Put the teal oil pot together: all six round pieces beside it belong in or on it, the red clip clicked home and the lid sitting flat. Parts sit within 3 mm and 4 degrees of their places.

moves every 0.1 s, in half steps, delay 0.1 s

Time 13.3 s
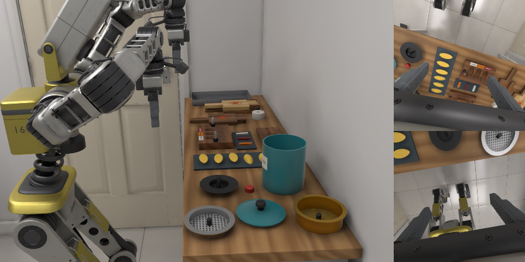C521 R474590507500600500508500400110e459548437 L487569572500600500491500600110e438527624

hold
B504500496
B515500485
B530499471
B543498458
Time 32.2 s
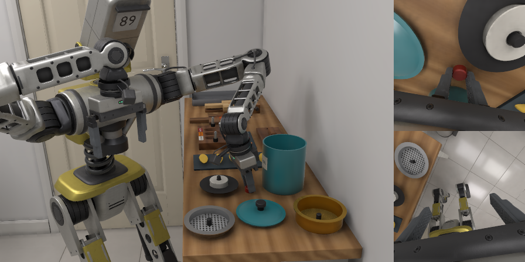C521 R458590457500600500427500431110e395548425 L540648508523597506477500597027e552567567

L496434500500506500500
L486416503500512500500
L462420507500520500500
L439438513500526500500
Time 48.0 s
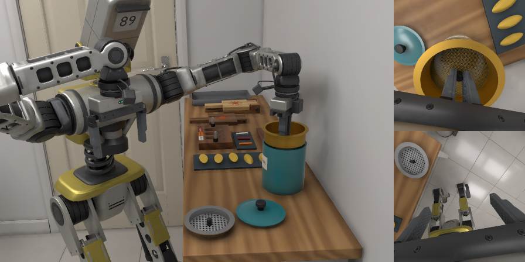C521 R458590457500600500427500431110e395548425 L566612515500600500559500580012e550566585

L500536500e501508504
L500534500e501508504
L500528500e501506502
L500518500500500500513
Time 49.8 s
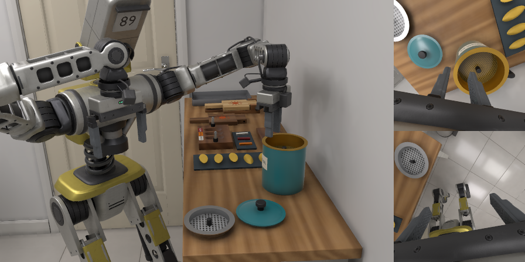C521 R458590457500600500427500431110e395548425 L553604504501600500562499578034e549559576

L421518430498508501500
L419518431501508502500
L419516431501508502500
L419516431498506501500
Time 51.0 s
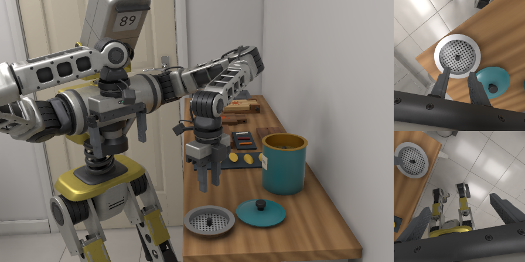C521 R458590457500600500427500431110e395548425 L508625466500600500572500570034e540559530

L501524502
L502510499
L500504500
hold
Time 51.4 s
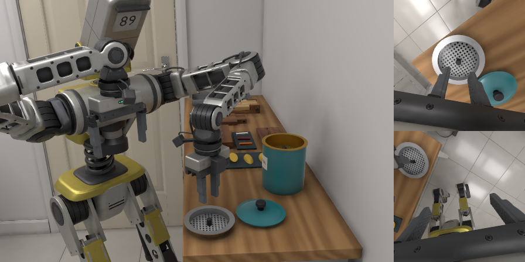C521 R458590457500600500427500431110e395548425 L508631466500600500572500569034e540562529

hold
L500516500
L499534498
L499550498e497516488
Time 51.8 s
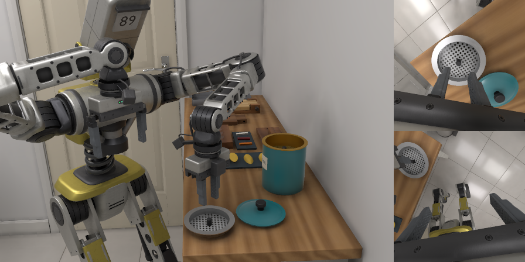C521 R458590457500600500427500431110e395548425 L508633466500600500572500569034e540562529

L501556497
L500554500
L500544500
L500532500
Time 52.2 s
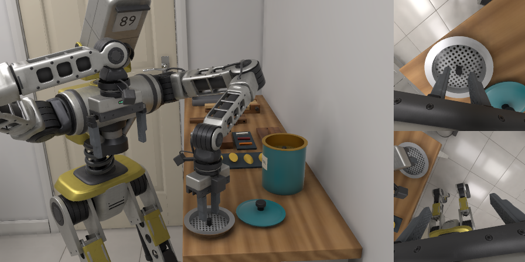C521 R458590457500600500427500431110e395548425 L508644466500600500572500569034e540567527

L500522500
L500512500
hold
hold
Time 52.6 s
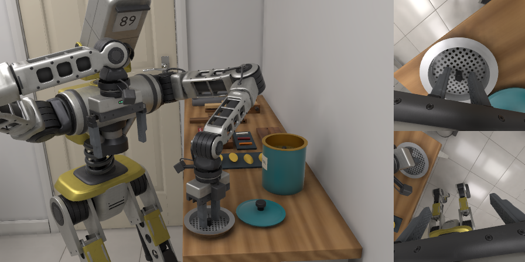C521 R458590457500600500427500431110e395548425 L508649466500600500572500569034e540570526

L500498500500500500473
hold
L500500500
hold
hold
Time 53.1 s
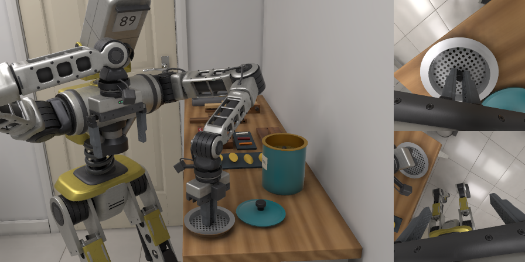C521 R458590457500600500427500431110e395548425 L508648466500600500572500569012e540570526

hold
L500482500
L500458500
L500426500
L501406502500498500500
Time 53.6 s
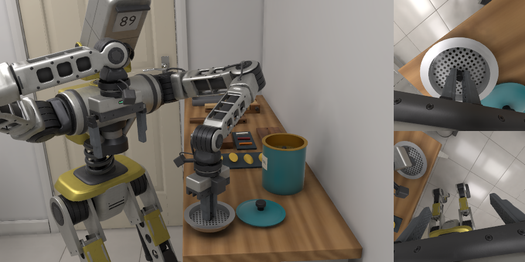C521 R458590457500600500427500431110e395548425 L508643466500600500572500569012e540568527

L509398507500496500500
L522400517500494500500e502450533
L540414531500494500500e511458549
L555430547500494500500e519470564
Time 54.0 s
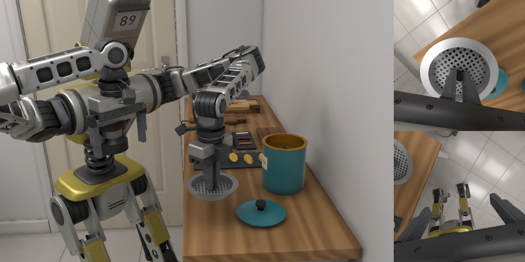C521 R458590457500600500427500431110e395548425 L511621468500600499570501572012e540558532

L570446556502494499500
L576456560502494499500
L579464563500492500500
L579466563500492500500
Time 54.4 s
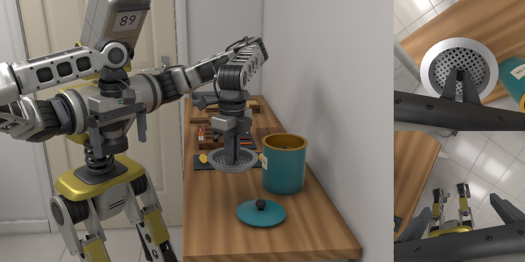C521 R458590457500600500427500431110e395548425 L526610480500600500566500575012e545554548

L579466563502494499500e512500573
L578464562502494499500e505498567
L576464562502494499500
L576466562500492500500
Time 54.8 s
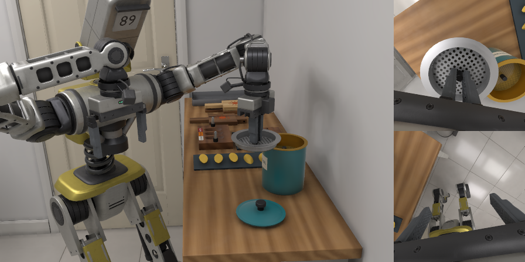C521 R458590457500600500427500431110e395548425 L543602494500600500562500578012e548554564

L573472559
L567486555500496500500
L550510538
L530532522
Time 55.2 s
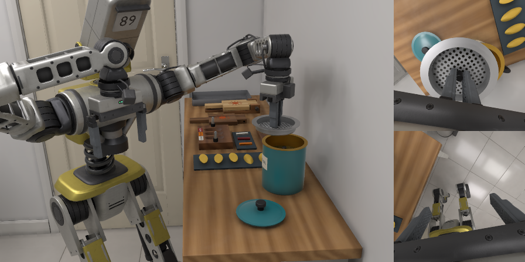C521 R458590457500600500427500431110e395548425 L558598506499600499559501580012e549557576

L513534510e502508510
L503524503
L500510500
hold
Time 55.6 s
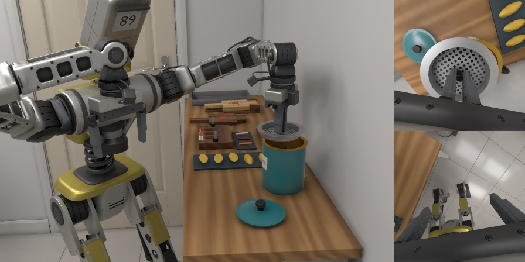C521 R458590457500600500427500431110e395548425 L561604508500600500559501580012e549560579

hold
hold
L510500515
L520502529
L524508534
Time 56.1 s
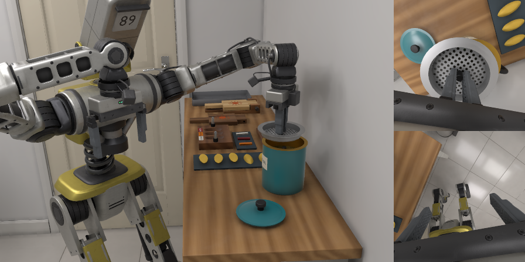C521 R458590457500600500427500431110e395548425 L562604510500600500559500580012e550561580

L522516528
L513524516
L504524505
L500524500
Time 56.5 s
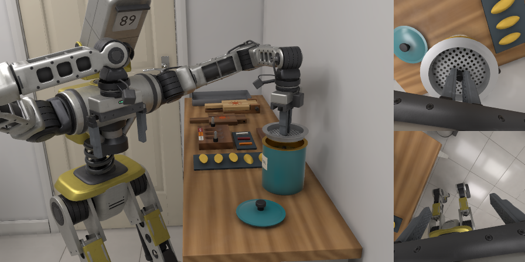C521 R458590457500600500427500431110e395548425 L566608515500600500559501580012e549564585

L500524500
L500526500
L500526500
L498522501
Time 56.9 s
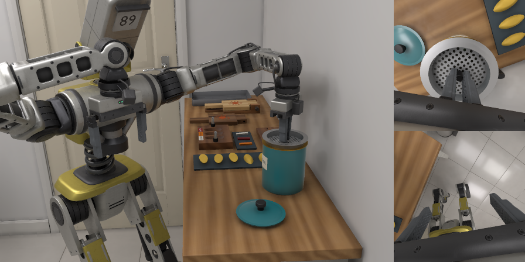C521 R458590457500600500427500431110e395548425 L566614515500600500559500580012e550566585

L500514500499498498513
L500506500
L500502500500500500500
hold
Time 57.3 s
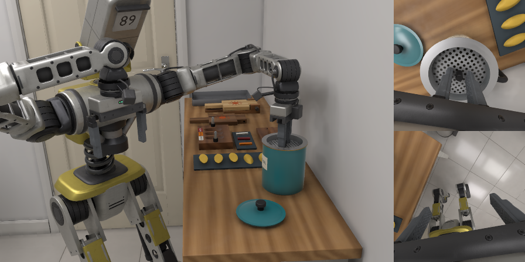C521 R458590457500600500427500431110e395548425 L566616515500600499559500581025e550567586

hold
hold
L500480500
L496458495500500500523
L483450472e499470470
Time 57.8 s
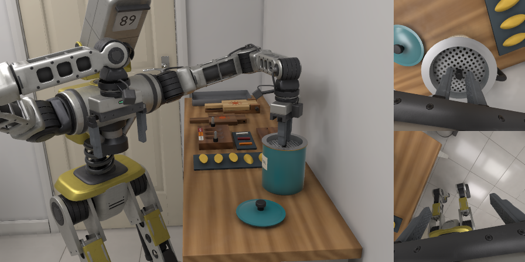C521 R458590457500600500427500431110e395548425 L566614515500600500559500581025e550566586

L468458446e501464448
L456474421502502499500e502466428
L448488407e500472414
L445496404500502500500e496480409
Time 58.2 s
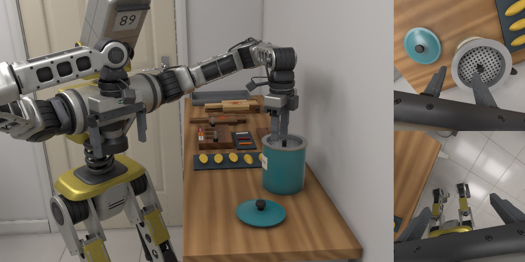C521 R458590457500600500427500431110e395548425 L558606502500600500560500580048e550560576

L445500404498504501500e490482409
L446518407
L452542418500502500500
L467568444500502500500
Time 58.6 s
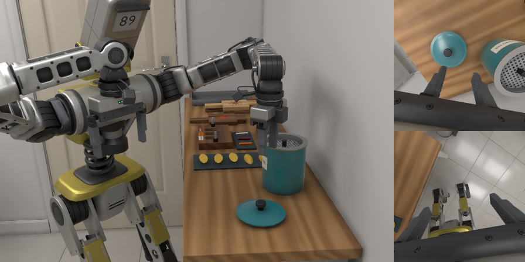C521 R458590457500600500427500431110e395548425 L546608482500600500561500579048e548556556

L484584470
L494582491
L499566498
L502544499e504512499
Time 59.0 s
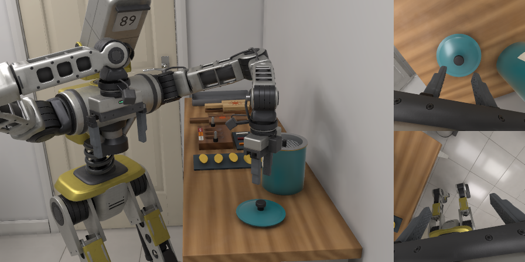C521 R458590457500600500427500431110e395548425 L543625476500600500562500579048e548563547

L500528500
hold
L501504502
hold
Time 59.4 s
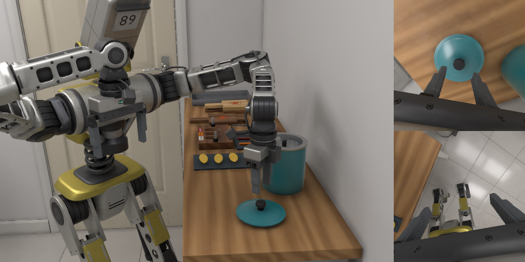C521 R458590457500600500427500431110e395548425 L543630476500600500562500579048e549565547

hold
L500512500
L498526501
L498540501
L497546499
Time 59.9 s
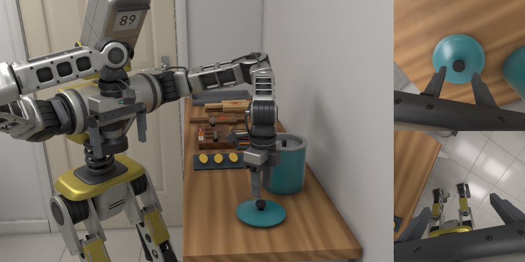C521 R458590457500600500427500431110e395548425 L543634476500600500562500579048e549566547

L499542498
L500534500
L500524500
L500516500
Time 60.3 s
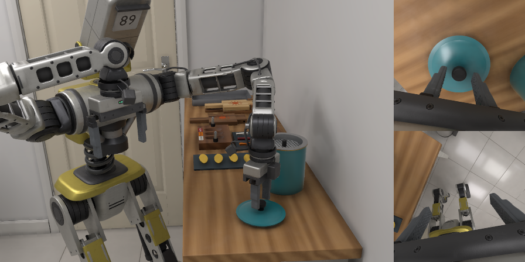C521 R458590457500600500427500431110e395548425 L543642476500600500562500579048e550570546

L500508500
hold
hold
L500500500500500500471
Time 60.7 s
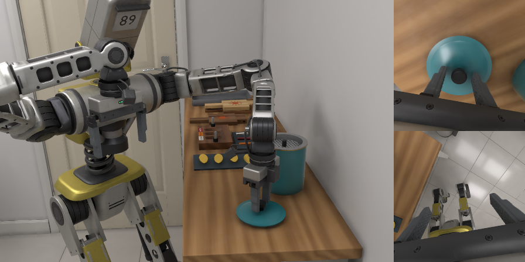C521 R458590457500600500427500431110e395548425 L543644476500600500562500579048e550571546

hold
hold
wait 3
L500482500500500500490
L500460500
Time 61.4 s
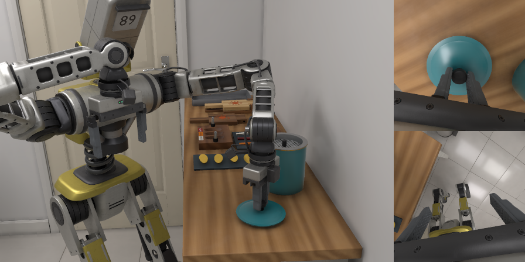C521 R458590457500600500427500431110e395548425 L543644476500600500562500579027e550571546

L500430500
L500410500e492458507
L499398498e488450507
L500398500500498500500
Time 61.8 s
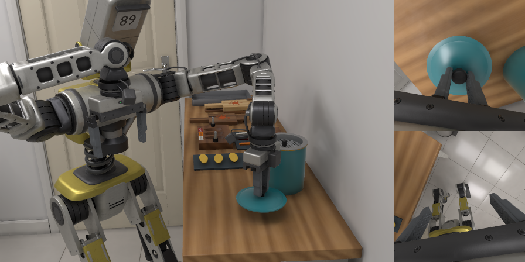C521 R458590457500600500427500431110e395548425 L543630476500600500562500579027e549565547

L501398504
L506400510
L517414532500498500500
L531432557
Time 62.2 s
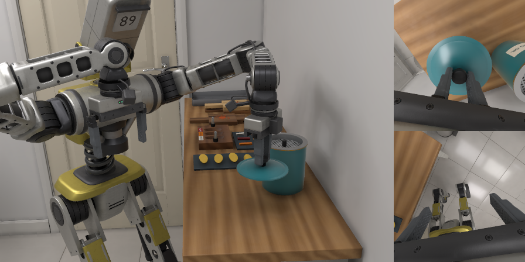C521 R458590457500600500427500431110e395548425 L543608477500600500561500579027e547556549

L540458574
L546482583500498500500e509502578
L546496583e509508576
L543498576e506512569
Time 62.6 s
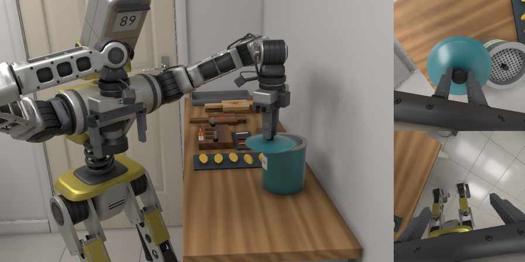C521 R458590457500600500427500431110e395548425 L551599492500600499560500580027e548554563

L536500563
L528500549502498499500
L517500532
L509500518
